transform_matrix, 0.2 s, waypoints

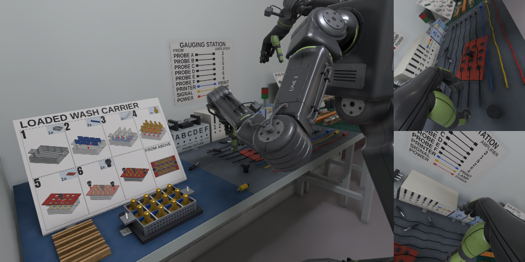R 424 51 363, 0 0 -100, 100 0 0, 96, tips 15 -12 123, 21 106 124, 4 106 125, -13 107 122, -28 104 102. L 272 309 84, 5 -6 -100, -64 77 -8, 42, tips 15 -19 124, 24 -75 125, 7 -75 125, -10 -40 66, -21 -39 60. Base. Camera -444 750 394, 89 -36 -29, -39 -92 -6
right matrix: 0.000 1.000 -0.002 0.424 1.000 0.000 -0.002 0.051 -0.002 -0.002 -1.000 0.363; gripper: 0.096; thumb: 0.015 -0.012 0.123; index: 0.021 0.106 0.124; middle: 0.004 0.106 0.125; ring: -0.013 0.107 0.122; little: -0.028 0.104 0.102
left matrix: -0.768 -0.638 0.053 0.272 -0.640 0.766 -0.057 0.309 -0.004 -0.077 -0.997 0.084; gripper: 0.042; thumb: 0.015 -0.019 0.124; index: 0.024 -0.075 0.125; middle: 0.007 -0.075 0.125; ring: -0.010 -0.040 0.066; little: -0.021 -0.039 0.060
base: 0.000 0.000 0.000

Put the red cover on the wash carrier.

right matrix: 0.000 1.000 -0.002 0.424 1.000 0.000 -0.001 0.051 -0.001 -0.002 -1.000 0.363
left matrix: -0.795 -0.605 0.049 0.289 -0.607 0.793 -0.059 0.259 -0.003 -0.077 -0.997 0.085; thumb: 0.015 -0.018 0.124; ring: -0.010 -0.040 0.065; little: -0.021 -0.039 0.059
